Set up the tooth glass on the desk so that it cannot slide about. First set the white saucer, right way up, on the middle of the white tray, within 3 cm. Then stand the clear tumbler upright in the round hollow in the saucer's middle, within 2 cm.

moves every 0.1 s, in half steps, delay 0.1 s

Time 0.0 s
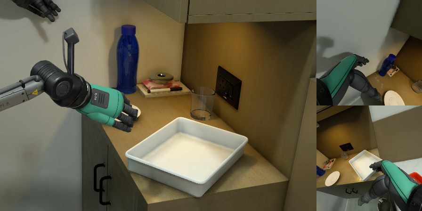C524 R478610493487563577599514506096t515488623i521606624m504606625r487607622l472604602e394586401 L424589630574568505506500400096t515512623i521394624m504394625r487393622l472396602e330618593

hold
R500504500 L500504500e507510489
R500516500e498526507 L503516501e537536446
R500532500e497548509 L504534501e565562409
R502546499e495564512 L506556500499500503500e552566426
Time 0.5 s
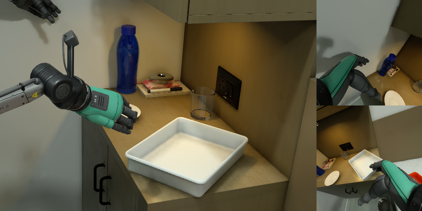C524 R477612493487563576599514506096t515488623i521606624m504606625r487607622l472604602e394588401 L424591631574568504506500400096t515512623i521394624m504394625r487393622l472396602e332620589

R502558499e495568512 L506574500497500505500e516558465
R501554502e495564510 L505576503498500507500e497550490
R499546503500500500500e498556507 L503570503e497548497
R498544501e498556507 L503566503499500504500e500548500
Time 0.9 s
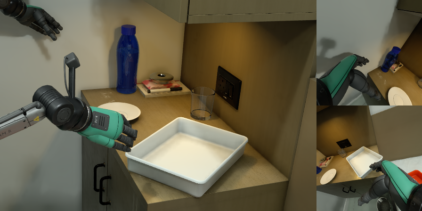C524 R478623493487563577599514505096t515488623i521606624m504606625r487607622l472604602e393601404 L425606631571570504506499400096t515512623i521394624m504394625r487393622l472396602e337632579

R500546500e498558507 L505566503497500505500e501548502
R502544499e499556509 L507564502497500505500e503546503
R500544500e498554507 L505564503497500505500e501546502
R500542500e498554507 L504566501498500507500e500548500
